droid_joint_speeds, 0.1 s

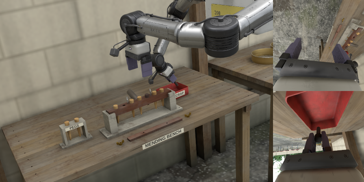R joints -45 61 -6 104 57 -82 15, 60 -504 115, -57 -2 -82, 3 -100 0, 20. L joints 80 15 -81 90 80 -96 73, 527 -1 437, 0 0 -100, 0 -100 0, 94. Torso joints 581. Base. Camera 1082 1049 862, -41 -82 -39, -86 49 -13

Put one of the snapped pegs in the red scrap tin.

[0.33, -0.22, -0.27, -0.37, -0.16, 0.05, -0.17, 1.00, 0.00, -0.01, 0.00, -0.01, 0.00, 0.00, 0.00, 0.00, 0.000, 0.000, 0.000, 0.00]
